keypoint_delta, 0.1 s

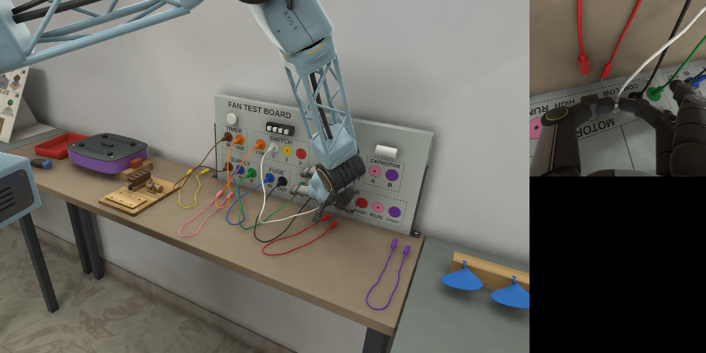R 189 538 929, 7 68 73, -86 -33 39, 5, tips 0 -17 158, 30 95 176, 0 11 162, -30 95 176. Camera 601, 1 45 89, 100 -2 0

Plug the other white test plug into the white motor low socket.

R501501500493498503501501499t500499500i500500500r500500500
